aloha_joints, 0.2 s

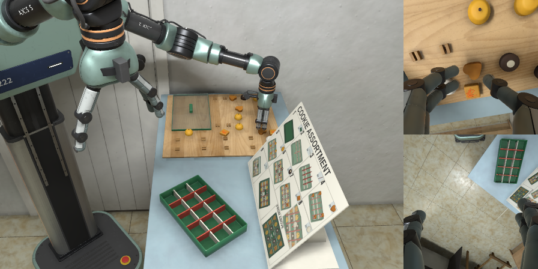R joints 110 -21 5 8 -114 -67, 623 -10 1379, 0 0 -100, 0 100 0, 126, tips 0 -75 146, 12 74 147, -12 74 147. L joints 17 54 49 52 -81 -89, 404 685 908, 0 -1 -100, -55 83 -1, 33, tips 0 26 145, 12 -25 147, -12 -25 146. Torso joints 831. Base. Camera 1073 -225 1741, -58 52 -63, 67 75 0
[0.290, 0.949, 0.859, 0.916, -1.419, -1.552, 0.27, 0.000, 0.026, 0.145, 0.012, -0.025, 0.147, -0.012, -0.025, 0.146, 1.924, -0.360, 0.094, 0.134, -1.993, -1.176, 1.00, 0.000, -0.075, 0.146, 0.012, 0.074, 0.147, -0.012, 0.074, 0.147, 0.831, 0.000, 0.000, 0.000]

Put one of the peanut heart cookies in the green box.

[0.317, 0.935, 0.813, 0.887, -1.409, -1.588, 0.27, 0.000, 0.026, 0.145, 0.012, -0.025, 0.147, -0.012, -0.025, 0.146, 1.932, -0.360, 0.078, 0.137, -1.986, -1.177, 1.00, 0.000, -0.075, 0.146, 0.012, 0.074, 0.147, -0.012, 0.074, 0.147, 0.831, 0.000, 0.000, 0.000]
